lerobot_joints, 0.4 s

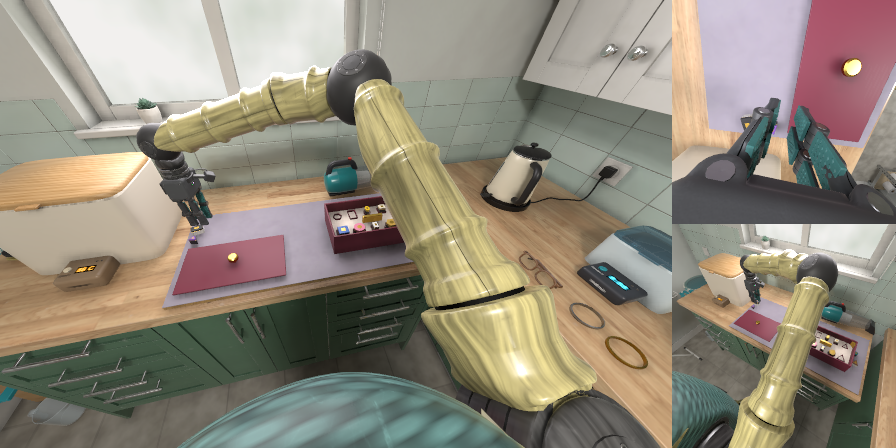R joints 116 4 63 80 -58 -73 -9, 770 177 132, -1 -1 -100, -96 27 1, 22. Torso joints 637. Base. Head -20 42. Camera 128 -29 582, 70 -26 -67, -35 -94 0
{"j1.pos": 115.9, "j2.pos": 4.2, "j3.pos": 63.1, "j4.pos": 80.0, "j5.pos": -58.5, "j6.pos": -73.3, "j7.pos": -9.5, "grip.pos": 19, "t1.pos": 637.4, "forward.pos": 0.0, "left.pos": 0.0, "turn_left.pos": 0.0, "pan.pos": -20.3, "tilt.pos": 42.2}

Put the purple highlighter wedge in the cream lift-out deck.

{"j1.pos": 112.2, "j2.pos": -2.3, "j3.pos": 62.2, "j4.pos": 71.8, "j5.pos": -58.7, "j6.pos": -72.2, "j7.pos": -9.4, "grip.pos": 19, "t1.pos": 637.5, "forward.pos": 0.0, "left.pos": 0.1, "turn_left.pos": 0.0, "pan.pos": -20.3, "tilt.pos": 42.2}
